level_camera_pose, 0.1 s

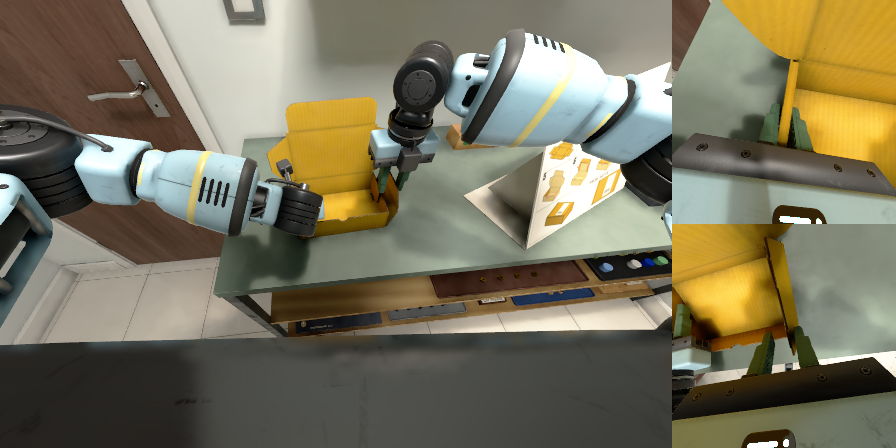R 117 348 342, -2 100 0, 99 2 17, 28. L -101 445 359, -19 74 64, 98 11 16, 14. Base. Head -1 55. Camera 469, 0 82 57, 100 0 0
R529587336498600500599502517028 L475611340481574564598511516014 B500500500 E500500

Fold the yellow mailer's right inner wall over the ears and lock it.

R535585338495600500599505517028 L474615341477571566597515518010 E500499
